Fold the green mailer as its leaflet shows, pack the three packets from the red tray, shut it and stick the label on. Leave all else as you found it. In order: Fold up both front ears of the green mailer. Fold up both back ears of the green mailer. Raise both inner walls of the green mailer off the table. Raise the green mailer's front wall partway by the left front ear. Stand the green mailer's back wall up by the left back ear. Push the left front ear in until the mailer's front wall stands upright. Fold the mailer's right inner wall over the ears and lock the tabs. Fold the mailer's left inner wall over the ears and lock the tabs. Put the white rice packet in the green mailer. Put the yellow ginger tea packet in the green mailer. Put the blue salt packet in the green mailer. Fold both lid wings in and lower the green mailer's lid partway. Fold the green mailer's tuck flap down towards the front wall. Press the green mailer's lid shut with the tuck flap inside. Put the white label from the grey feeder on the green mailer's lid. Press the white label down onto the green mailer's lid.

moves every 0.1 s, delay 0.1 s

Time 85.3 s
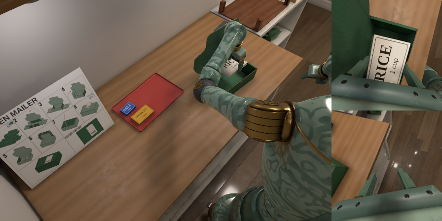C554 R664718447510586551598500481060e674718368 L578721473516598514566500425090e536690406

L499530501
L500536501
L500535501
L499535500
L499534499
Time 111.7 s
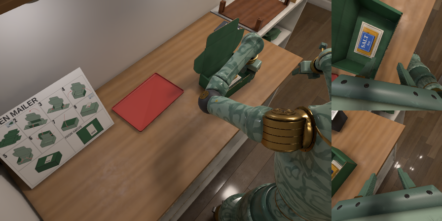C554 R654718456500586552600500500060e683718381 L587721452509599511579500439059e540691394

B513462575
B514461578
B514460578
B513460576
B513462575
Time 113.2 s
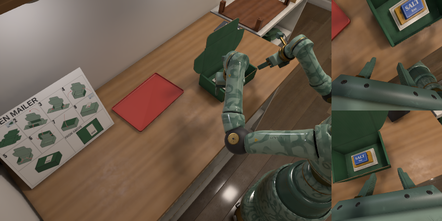C554 R616718470470586542582500557060e683718426 L564721428501599514600500495059e559691352

hold
hold
hold
hold
R497481508500495500500 L494479506503500500500
R494464517500490500500 L489458512506499500500
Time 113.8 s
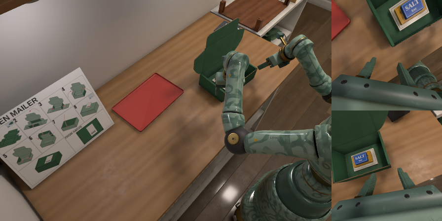C554 R616718470470586542582500557060e683718426 L564721428501599514600500495059e559691352

R492457520500489501500 L486450514507499500500
R492458520500489501500e471475513 L486452514506499500500e493476512
R492457520501488500500e471471514 L485453516507499500500
R492460521501488500500e474470516 L483458519509498500500
R489474528501484501500e493475532 L474474527513498500500
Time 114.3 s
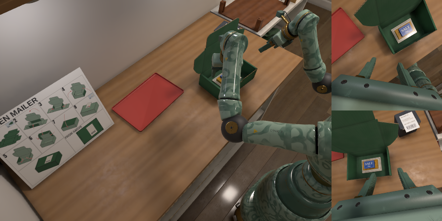C554 R612696480462585535568501573060e667706432 L556697436501597526600500496059e555678358

R486488537501479501500 L466489536516498500500
R486496543501478502500 L463498540517497500500
R487498545501477502500 L464499537517497501500
R487498542501477502500 L477499522512498501500
R488498538501479502500
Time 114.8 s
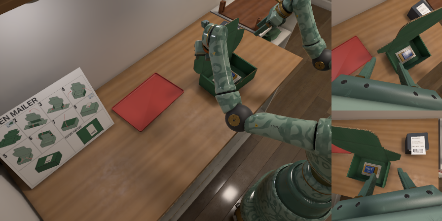C554 R605689500451585519536501593060e670691454 L539690454501586550600499500059e560679368

R493499524502487502500
R499500510502495502500
hold
hold
hold
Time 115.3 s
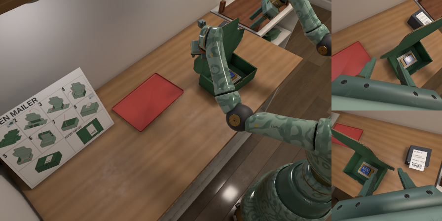C554 R601689511446584509515500599060e672682462 L537690456500584554600500501059e560679368

R500500501
hold
R497508501499500500494 L499508504500500500495
R491523504499500499500 L497523511499500500500
R487534508499501498494 L496534516498500499490
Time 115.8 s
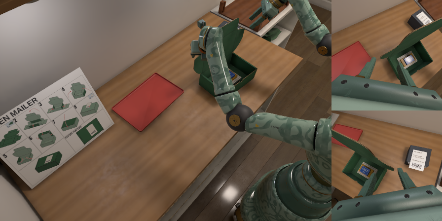C554 R600691512446584508516500599054e672682462 L537691456499584554600500501058e561680368

R485538509499501499500 L496537518499501499500
R489529506 L497528513
R497513501500500500500 L499512504500500500500
R503501496500500500480 L502501497500500500481
R507498493 L505498492
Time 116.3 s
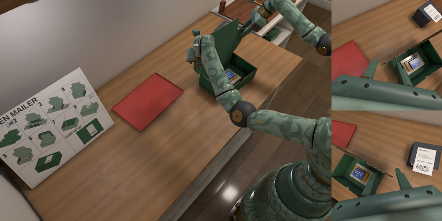C554 R595706515448585507516502599048e671681462 L535706463501585552600498500048e565681373

R508499490500500500489 L509499490500500500488
R508500487 L513500490
R505499484500500500490 L517499494500500500492
R502499482 L518499496
R499500485499502500495 L515500498500498499489
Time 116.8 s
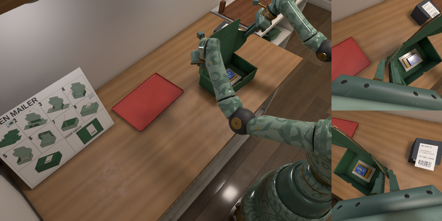C554 R599705509448585508517501599011e674688459 L539706459500585552600499501011e564686368

R498499488499506500495 L512499500500495499500
R499500491500512500500 L508500500500488500500
R497500491500519500500 L510500501500480500500
R496500490500525499500 L511500502500475500500
R494500489500527499500 L511500503500474500500
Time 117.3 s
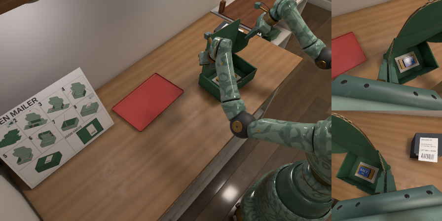C554 R598705503450585517533501594003e673694454 L546706459491585551598499519002e566690367

R493500490500527499500 L511500505500474500500
R493501491500526499500 L511500506500475500500
R495502490502523502500 L511501504503478502500
R500505488506518506500 L512504499507483505500
R506509488512512511500 L513508492512489509500
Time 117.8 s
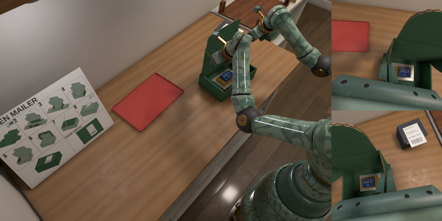C554 R595705498464585539574500568003e667697444 L551706461466584542578500562002e573692374

R511513486517506515500 L514512487517495514500
R514517486520501517500 L514517484519500517500
R515520487521499517500 L513520484519502518500
R514523488521498516500 L511522485519502518500
R512524490522498516500 L509524487519502518500
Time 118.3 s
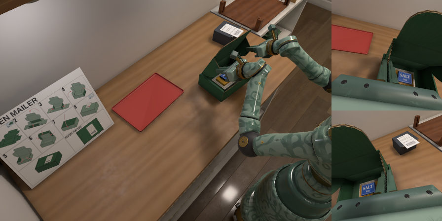C554 R600712490449556566580503560003e689716438 L558713454443555561572498569002e574707355

R510525492521498515500e547512495 L508524489518502517500
R508523494519498513500e533507494 L506523492516502516500
R505518496513498509500 L504517495511502511500
R503510497506499504500 L502509497504501505500
hold
